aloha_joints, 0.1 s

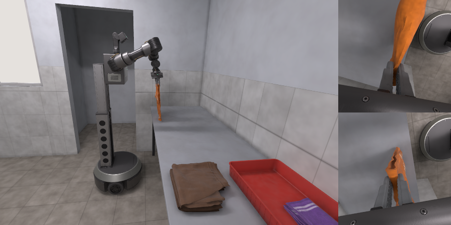R joints 118 15 -108 121 -69 10 104, 458 -106 404, 14 0 -99, -99 0 -14, 12. L joints 118 13 -108 119 -69 11 105, 460 91 405, 14 0 -99, -99 0 -14, 7. Torso joints 910. Base. Camera 310 -1749 638, 16 94 -30, 99 -15 4
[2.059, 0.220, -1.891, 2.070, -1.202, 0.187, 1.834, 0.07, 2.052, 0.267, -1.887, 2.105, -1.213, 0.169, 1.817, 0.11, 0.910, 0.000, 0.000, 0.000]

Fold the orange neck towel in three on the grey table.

[2.066, 0.218, -1.869, 2.156, -1.203, 0.177, 1.921, 0.04, 2.061, 0.263, -1.867, 2.189, -1.212, 0.161, 1.904, 0.06, 0.910, 0.000, 0.000, 0.000]
